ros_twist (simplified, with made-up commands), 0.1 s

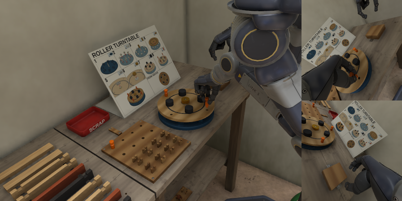R 419 -292 933, 0 0 -100, 84 54 0, 42, tips 15 18 124, 24 75 125, 6 75 125, -10 40 66, -22 39 60. L 306 12 898, 8 2 -100, -92 38 -7, 4, tips 15 -36 125, 24 -53 125, 7 -57 125, -10 -43 57, -22 -41 52. Base. Camera -106 714 1413, 61 -59 -53, -74 -67 -9

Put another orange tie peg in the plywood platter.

right_twist: {linear: {x: 0.000, y: 0.000, z: 0.000}, angular: {x: 0.00, y: 0.00, z: 0.00}}
right_gripper: {position: 0.042}
right_thumb: {thumb_x: 0.000, thumb_y: 0.000, thumb_z: 0.000}
right_index: {index_x: 0.000, index_y: 0.000, index_z: 0.000}
right_middle: {middle_x: 0.000, middle_y: 0.000, middle_z: 0.000}
right_ring: {ring_x: 0.000, ring_y: 0.000, ring_z: 0.000}
right_little: {little_x: 0.000, little_y: 0.000, little_z: 0.000}
left_twist: {linear: {x: 0.005, y: 0.006, z: 0.002}, angular: {x: 0.00, y: 0.00, z: 0.00}}
left_gripper: {position: 0.000}
left_thumb: {thumb_x: 0.000, thumb_y: 0.000, thumb_z: 0.000}
left_index: {index_x: 0.000, index_y: 0.000, index_z: 0.000}
left_middle: {middle_x: 0.000, middle_y: 0.000, middle_z: 0.000}
left_ring: {ring_x: 0.000, ring_y: 0.000, ring_z: 0.000}
left_little: {little_x: 0.000, little_y: 0.000, little_z: 0.000}
cmd_vel: {linear: {x: 0.000, y: 0.000}, angular: {z: 0.00}}
